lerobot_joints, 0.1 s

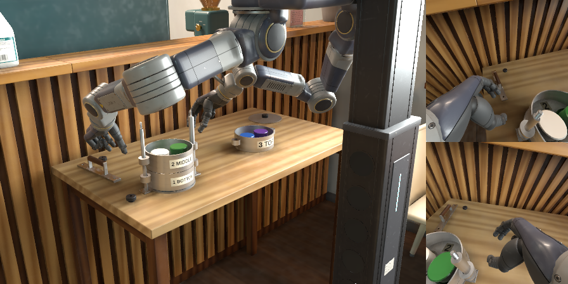R joints 14 35 -75 101 1 -77 91, 466 82 137, 10 46 -88, 98 -22 -1, 44, tips 15 17 124, 24 77 126, 6 76 125, -10 40 66, -22 39 59. L joints 90 78 -108 90 105 -32 2, 482 367 137, 5 -46 -89, -99 -11 1, 44, tips 15 -17 124, 24 -76 125, 6 -77 125, -10 -40 66, -22 -39 59. Torso joints 621. Base. Camera -586 961 579, 70 -63 -34, -68 -74 -2
{"right_j1.pos": 13.7, "right_j2.pos": 34.7, "right_j3.pos": -74.8, "right_j4.pos": 100.8, "right_j5.pos": 0.8, "right_j6.pos": -77.5, "right_j7.pos": 90.6, "right_grip.pos": 46, "right_thumb_x.pos": 14.9, "right_thumb_y.pos": 17.5, "right_thumb_z.pos": 124.0, "right_index_x.pos": 23.8, "right_index_y.pos": 76.8, "right_index_z.pos": 125.8, "right_middle_x.pos": 6.4, "right_middle_y.pos": 76.2, "right_middle_z.pos": 125.0, "right_ring_x.pos": -9.9, "right_ring_y.pos": 40.4, "right_ring_z.pos": 66.0, "right_little_x.pos": -21.6, "right_little_y.pos": 39.2, "right_little_z.pos": 59.4, "left_j1.pos": 89.5, "left_j2.pos": 77.9, "left_j3.pos": -108.1, "left_j4.pos": 90.2, "left_j5.pos": 105.0, "left_j6.pos": -32.1, "left_j7.pos": 2.4, "left_grip.pos": 46, "left_thumb_x.pos": 14.9, "left_thumb_y.pos": -17.1, "left_thumb_z.pos": 124.2, "left_index_x.pos": 23.5, "left_index_y.pos": -76.4, "left_index_z.pos": 125.1, "left_middle_x.pos": 6.1, "left_middle_y.pos": -76.5, "left_middle_z.pos": 125.1, "left_ring_x.pos": -9.9, "left_ring_y.pos": -40.3, "left_ring_z.pos": 66.0, "left_little_x.pos": -21.6, "left_little_y.pos": -39.0, "left_little_z.pos": 59.1, "t1.pos": 620.6, "forward.pos": 0.0, "left.pos": 0.0, "turn_left.pos": 0.0}

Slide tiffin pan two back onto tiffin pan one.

{"right_j1.pos": 13.8, "right_j2.pos": 34.9, "right_j3.pos": -74.4, "right_j4.pos": 99.8, "right_j5.pos": 1.4, "right_j6.pos": -76.7, "right_j7.pos": 90.3, "right_grip.pos": 46, "right_thumb_x.pos": 15.0, "right_thumb_y.pos": 17.9, "right_thumb_z.pos": 124.0, "right_index_x.pos": 23.7, "right_index_y.pos": 76.9, "right_index_z.pos": 125.8, "right_middle_x.pos": 6.4, "right_middle_y.pos": 75.8, "right_middle_z.pos": 125.0, "right_ring_x.pos": -9.9, "right_ring_y.pos": 40.5, "right_ring_z.pos": 65.9, "right_little_x.pos": -21.4, "right_little_y.pos": 39.2, "right_little_z.pos": 59.4, "left_j1.pos": 88.4, "left_j2.pos": 77.8, "left_j3.pos": -108.1, "left_j4.pos": 89.3, "left_j5.pos": 104.9, "left_j6.pos": -32.0, "left_j7.pos": 2.8, "left_grip.pos": 46, "left_thumb_x.pos": 15.0, "left_thumb_y.pos": -17.1, "left_thumb_z.pos": 124.3, "left_index_x.pos": 23.5, "left_index_y.pos": -76.5, "left_index_z.pos": 125.0, "left_middle_x.pos": 6.1, "left_middle_y.pos": -76.9, "left_middle_z.pos": 125.1, "left_ring_x.pos": -9.9, "left_ring_y.pos": -40.4, "left_ring_z.pos": 66.1, "left_little_x.pos": -21.4, "left_little_y.pos": -38.9, "left_little_z.pos": 59.1, "t1.pos": 620.7, "forward.pos": -38.2, "left.pos": 2.4, "turn_left.pos": 0.1}
